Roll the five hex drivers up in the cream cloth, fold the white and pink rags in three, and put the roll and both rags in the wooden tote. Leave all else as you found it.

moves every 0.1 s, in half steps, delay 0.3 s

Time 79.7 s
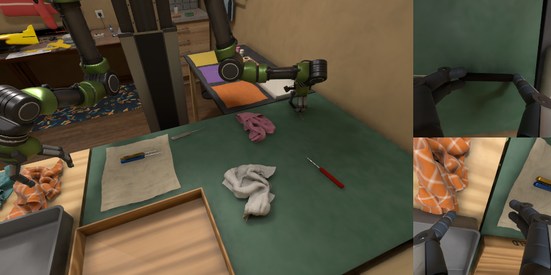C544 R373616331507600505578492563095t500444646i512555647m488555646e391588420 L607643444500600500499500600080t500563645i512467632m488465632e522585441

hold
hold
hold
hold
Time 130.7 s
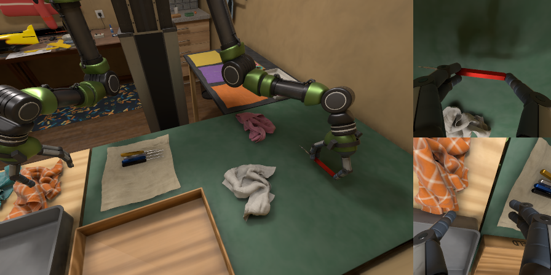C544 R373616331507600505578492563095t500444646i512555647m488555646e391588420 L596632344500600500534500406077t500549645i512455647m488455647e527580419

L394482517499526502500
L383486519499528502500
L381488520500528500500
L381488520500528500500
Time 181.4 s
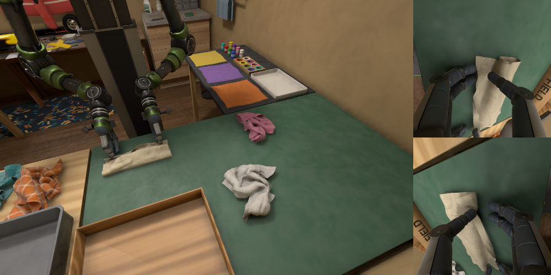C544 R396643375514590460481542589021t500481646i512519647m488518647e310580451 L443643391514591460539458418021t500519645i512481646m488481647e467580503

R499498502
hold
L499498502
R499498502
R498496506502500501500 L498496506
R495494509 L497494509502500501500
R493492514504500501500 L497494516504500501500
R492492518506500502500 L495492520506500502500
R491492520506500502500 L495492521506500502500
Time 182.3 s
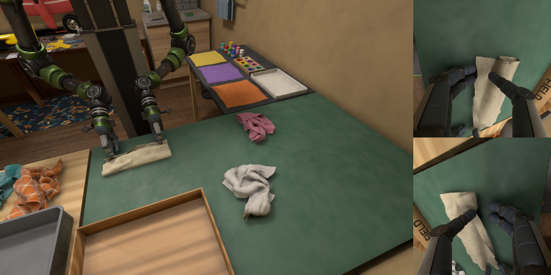C544 R396643376514591460481542589021t500480646i512519647m488519647e310580451 L442642392514591460539458418022t500520645i512481646m488481647e467580503

R491490520507500505500 L495490521506500502500
R493484514509500503500 L498484516509500503500
R495476507513500505500 L501476509513500505500
R497466497519500507500 L506466500519500507500
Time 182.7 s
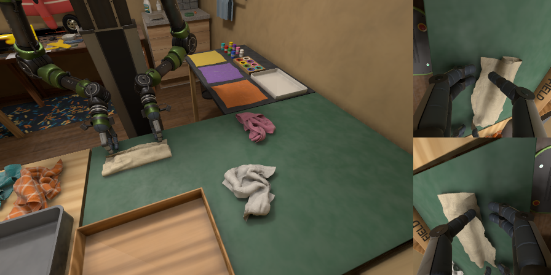C544 R394641379513592463481539590021t500480646i512519647m488519647e308579451 L442641395513592463539461417022t500520645i512481646m488481647e468580504

R498458489523500508500 L508458494523500508500
R499452485525500509500 L510452489526500509500
R499452485525500509500 L510452489526500509500
R500458487523500508500 L508458488523500508500
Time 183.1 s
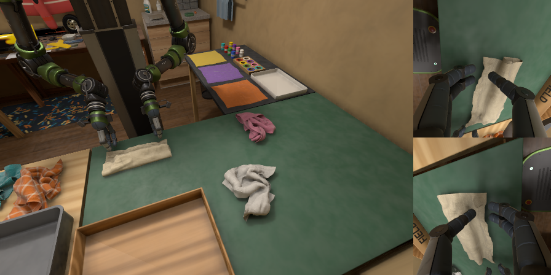C544 R393637380510595470480531593021t500480646i512519647m488519647e308579452 L442637396510595470540469414022t500520645i512481646m488481647e468579505

R501468490517500506500 L507468492517502506500
R500480494511500504500 L504480495
L503490499
hold
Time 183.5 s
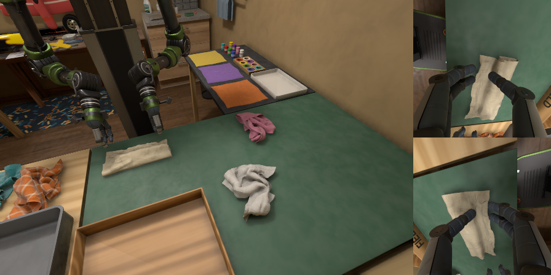C544 R393630378506598483479517596021t500480646i512519647m488519647e315581454 L443630395505598484542483411022t500520645i512481646m488481647e460582502

hold
hold
R505498498502498501500t500495500i500505500m500504500 L505500498502498501500t500504500i500496500m500496500
R513498494t500487500i500513500m500513500 L511502493
R522496491506496502500t500479500i500521500m500521500 L518502490504496501500
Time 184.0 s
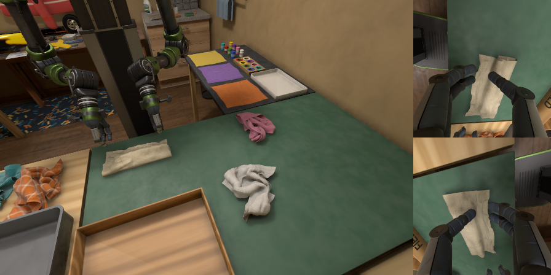C544 R393628377504599487478514597021t500480646i512519647m488519647e319582454 L444628394504599487541486410022t500520645i512481646m488481647e458583500

R530496487508494503500t500475500i500525500m500526500 L524504485504496501500t500502500
R535494485509492503500t500480500i500521500m500520500 L529504485506496502500
R538494483509492503500 L529506483506496502500
R538494483509492503500i500506499 L531504483506496502500
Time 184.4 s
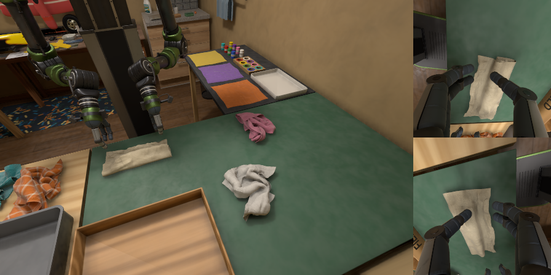C544 R395628376504599488477512597043t500469646i512529647m488529647e321583452 L445629394504599488542487410029t500523646i512477646m488478647e457583499

R538494483508494503500 L531504483506496502500
R538494483508494503500 L529504483506496502500
R537494485508494503500 L529504483506494502500
R537496485508494503500 L529506483
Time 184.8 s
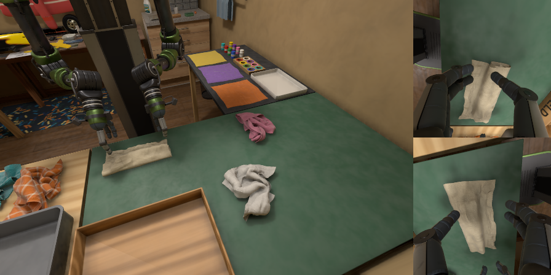C544 R401628374503600494473507596082t500450646i512549647m488549647e328586447 L450630391503600491544491411030t500524646i512477646m488477647e453584496

R534500487508494503500 L530504481506494502500
R532506486 L529504483506496502500
R529510489 L529504483506496502500
R529512489 L529504483506496502500
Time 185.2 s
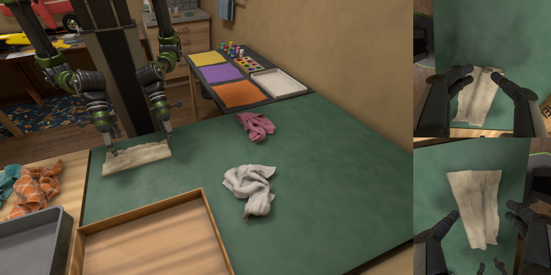C544 R407627371501600498470502595083t500449646i512550646m488549647e335587442 L455631388502600494547494412030t500524646i512477646m488477647e451585492

R527512490 L529504485506496502500
R527512488 L524504485504496501500
R527512490 L520504490
R529512491 L513502494503498499500
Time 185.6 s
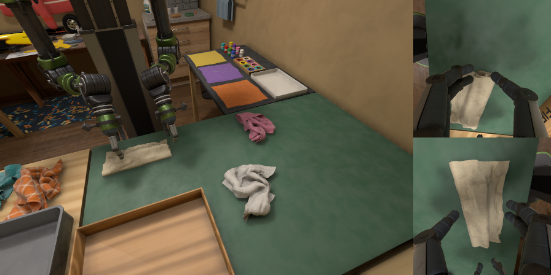C544 R412628369500600501468500595083t500449646i512550646m488549647e340588438 L460631385501600498549498413030t500524646i512477646m488477647e449587487

R529512491 L504500499
R524516491
R517520493
R510526497
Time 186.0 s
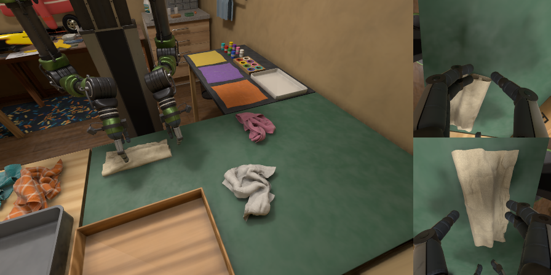C544 R417630367500600501468500595083t500449646i512550646m488549647e343588435 L464632382500600500551500414030t500524646i512477646m488477647e448587483

R503532499
R500534500
R499534502
R499534502
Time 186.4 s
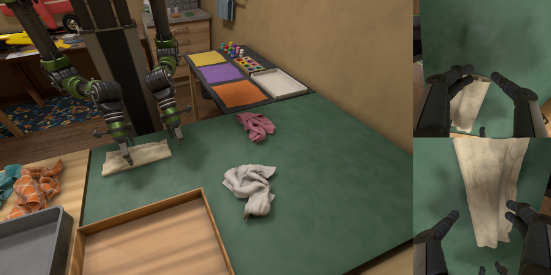C544 R420634366500600501468500595083t500449646i512550646m488549647e346588433 L464632383500600501551500414030t500524646i512477646m488477647e448587483

R499534502
R499530502
R497524501
hold
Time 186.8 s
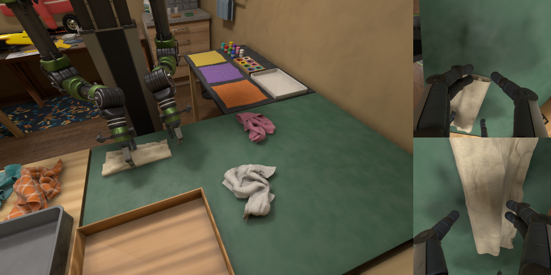C544 R420639365500600500468500595083t500449646i512550646m488549647e345588433 L464632383500600500551500414030t500524646i512477646m488477647e448587483

hold
hold
R499500502
hold
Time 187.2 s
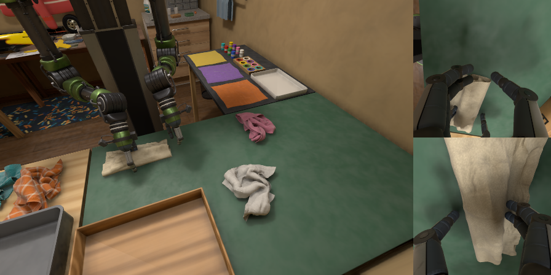C544 R420644365500600500468500595083t500449646i512550646m488549647e345588433 L464632383500600500551500414030t500524646i512477646m488477647e448587483

hold
Rt500504499i500495500m500496499
R500500500
Rt500504500i500494500m500496500
Rt500506500i500495500m500495500
R499500502i500495500m500495500
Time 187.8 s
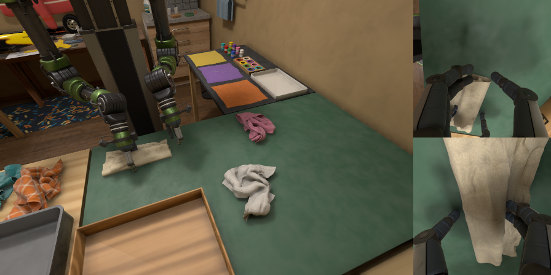C544 R420644365500600500468500595079t500451645i512548646m488547647e345588433 L464632383500600500551500414030t500524646i512477646m488477647e448587483

Rt500505500i500495500m500495500
Rt500505500i500495500m500495500
Rt500505500i500495500m500495500
Rt500505500i500495500m500495500
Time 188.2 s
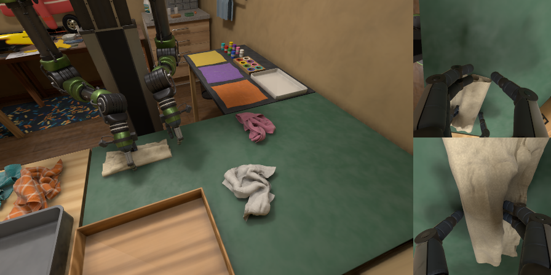C544 R420644365500600500468500595068t500457645i512543646m488543646e345588433 L464632383500600500551500414030t500524646i512477646m488477647e448587483

Rt500505500i500495500m500495500
Rt500505500i500495500m500495500
Ri500495500m500495500
Rt500501500
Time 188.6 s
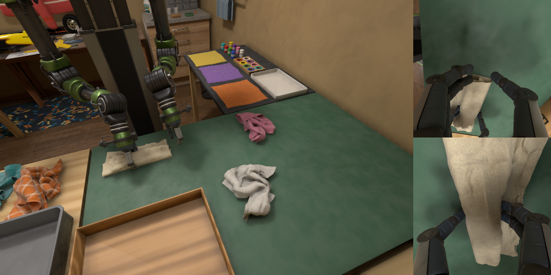C544 R420644365500600500468500595060t500461645i512539646m488539647e345588433 L464632383500600500551500414030t500524646i512477646m488477647e448587483

hold
Rt500501500i500495500m500495500
Rt500501500i500495500m500495500
Rt500501500i500499500m500495500
Rt500501500m500495500
Rt500501500
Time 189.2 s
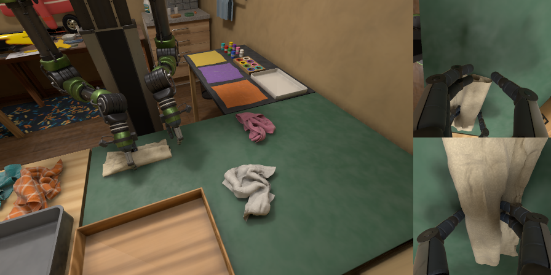C544 R420644366500600500468500595060t500460646i512537647m488537647e345588433 L464632383500600500551500414030t500524646i512477646m488477647e448587483

hold
Rt500503499i500498499m500498499
Rt500507499i500495499m500495499
Rt500512498i500491499m500491498
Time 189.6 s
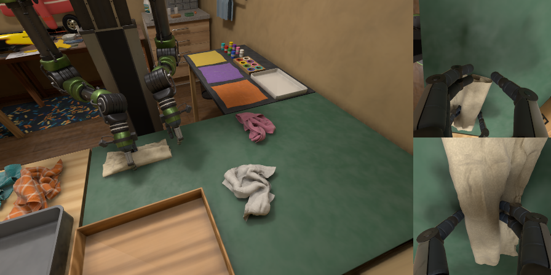C544 R420644365500600500468500595060t500460646i512537647m488536647e345588433 L464632383500600500551500414030t500524646i512477646m488477647e448587483

Rt500512498
hold
Ri500490499m500490499
Rt500511499i500491499m500490499
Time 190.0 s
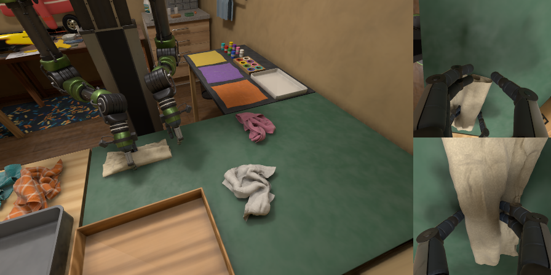C544 R420644365500600500468500595058t500461645i512536646m488536647e345588433 L464632383500600500551500414030t500524646i512477646m488477647e448587483

Rt500508499i500492499m500491499
Rt500508499i500492499m500491499
Rt500507499i500492499m500491499
Rt500507499i500493499
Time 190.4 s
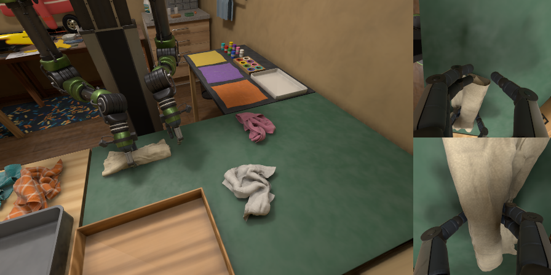C544 R420644365500600500468500595038t500472644i512527646m488528646e345588433 L464632383500600500551500414030t500524646i512477646m488477647e448587483

Rt500507499i500494499m500492499
Rt500507499i500494499m500492499
Ri500494499
Rt500506499m500493499
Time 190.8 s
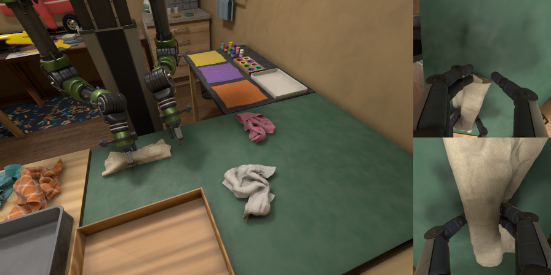C544 R421644365500600500468500595028t500477643i512522645m488523645e345588433 L464632383500600500551500414030t500524646i512477646m488477647e448587483

Rt500507499i500493499
hold
Rt500508498m500492498
Ri500492498
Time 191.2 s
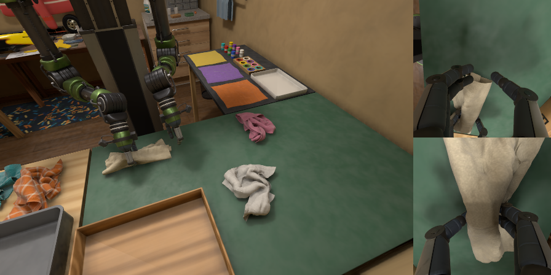C544 R421644365500600500468500595027t500477644i512522646m488521646e345588433 L464632383500600500551500414030t500524646i512477646m488477647e448587483

hold
hold
Rt500506499i500494499m500494498
Rt500502500i500497500m500497499
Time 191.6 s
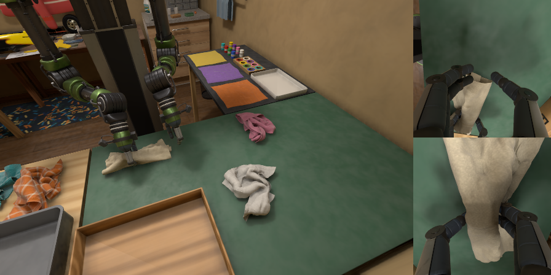C544 R421644365500600500468500595027t500477644i512521646m488521646e345588433 L464632383500600500551500414030t500524646i512477646m488477647e448587483

hold
Rt500503500m500496499
Rt500505499i500495499m500495499
Rt500506499
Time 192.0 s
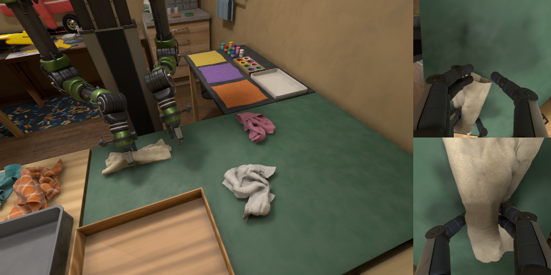C544 R421644365500600500468500595028t500477644i512522646m488521646e345588433 L464632383500600500551500414030t500524646i512477646m488477647e448587483

Rt500507498i500494498m500494498
Rt500508498i500493498m500493498
Rt500509498
Ri500492498m500492498
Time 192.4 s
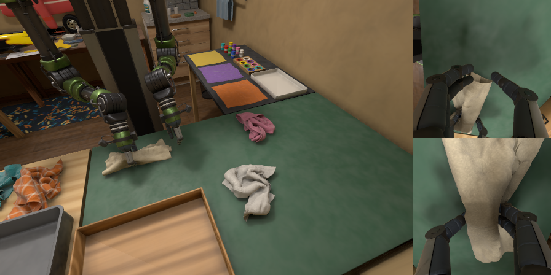C544 R421644365500600500468500595028t500476645i512522646m488521646e345588433 L464632383500600500551500414030t500524646i512477646m488477647e448587483

Rt500510497i500491498m500491498
Rt500511497i500491498m500491498
Ri500490497m500490497
Rt500512496i500489497m500489497
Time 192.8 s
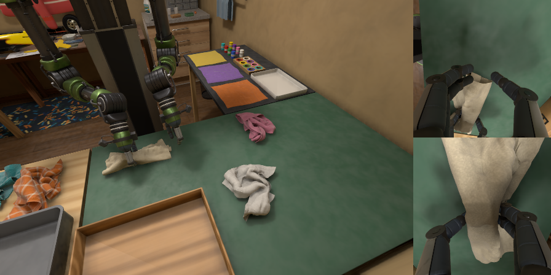C544 R421644365500600500468500595026t500477644i512521646m488520646e345588433 L464632383500600500551500414030t500524646i512477646m488477647e448587483

Rt500513496
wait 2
R497502501
R497500501
R497496501
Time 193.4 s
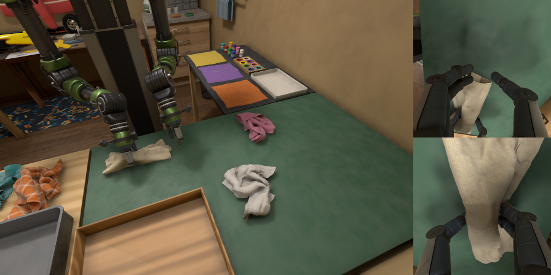C544 R421644365500600500468500595026t500478644i512521646m488520646e345588433 L464632383500600500551500414030t500524646i512477646m488477647e448587483

R497492501
R499490502
R499488502i500489497m500489497 L499498502
R499488502t500507498i500493498m500493498
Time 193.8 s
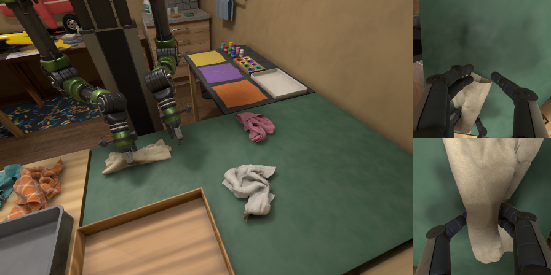C544 R421644365500600500468500595025t500478644i512520646m488520646e345588433 L464632383500600500551500414030t500524646i512477646m488477647e448587483

R499488502t500503500i500496499m500496499
R500488500t500503500i500496499m500496499
R499486502t500504499i500496499m500495499
R499488502t500506498i500495499m500494499
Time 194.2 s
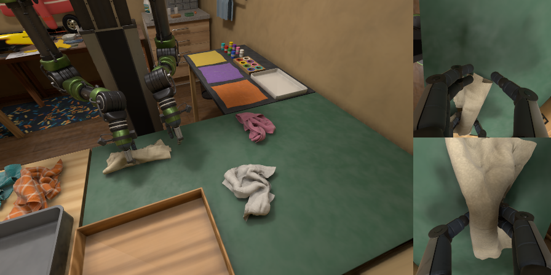C544 R420642365500600500468500595015t500484643i512516645m488516645e345588433 L464632383500600500551500414030t500524646i512477646m488477647e448587483

R499490502t500507498i500495499m500493498
R499492502t500508498i500494499m500492498
Rt500508497i500494498m500492497
Rt500509497i500492498m500491497
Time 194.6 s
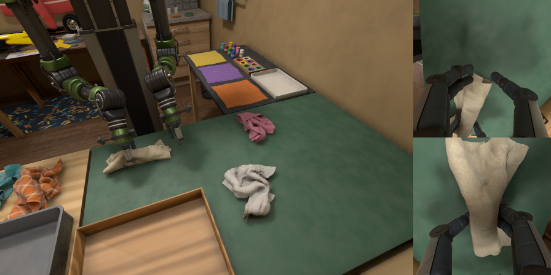C544 R420640365500600500468500595013t500484643i512514645m488515646e345588433 L464632382500600500551500414030t500524646i512477646m488477647e448587483

Rt500511496i500492497m500490496
hold
Ri500492497m500489497
Rm500490497
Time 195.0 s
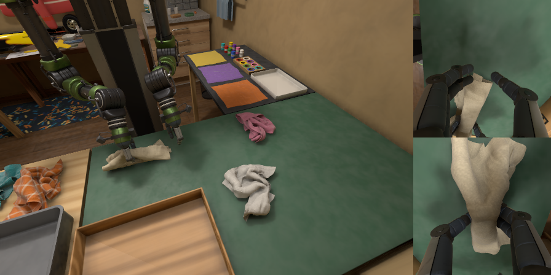C544 R420640365500600500468500595011t500485644i512513645m488514646e345588433 L464632383500600500551500414030t500524646i512477646m488477647e448587483

Rt500510496i500492497
hold
hold
R498496499 L500498500
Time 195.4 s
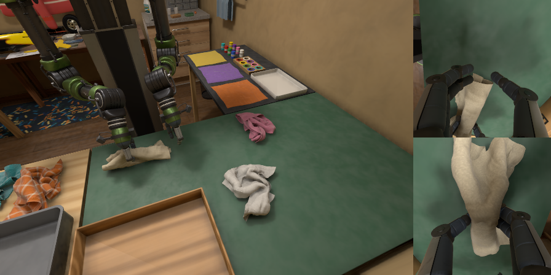C544 R420639365500600500468500595009t500486643i512511645m488513646e345588433 L464632383500600500551500414030t500524646i512477646m488477647e448587483

R499494497499500497500 L503498497
R500490494500500494500 L506496494
R501486492503500492500 L510496491500498500500
R501484490503500491500t500511496m500490496 L510494489
R501484490503500491500 L510494489
R501484490504500489500i500492497 L510494489
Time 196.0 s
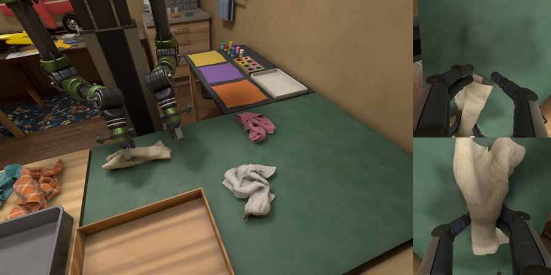C544 R421639365502600500468500595007t500487643i512511645m488512646e345588433 L465632382500600501551500414030t500524646i512477646m488477647e448587482

R503482491504500489500 L512494489
R504482489503500491500 L513494488498498499500
R505482487501500492500 L513494488
R504482482 L511494487
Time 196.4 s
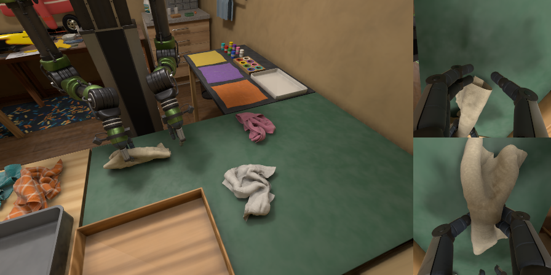C544 R421636363507600503468500595007t500487643i512511645m488512646e345588433 L466631380500600501552500414030t500524646i512477646m488477647e448588480

R505480479 L510494489500498500500
R507478475 L510494489
R509478475 L512494489
R509480475 L513494488
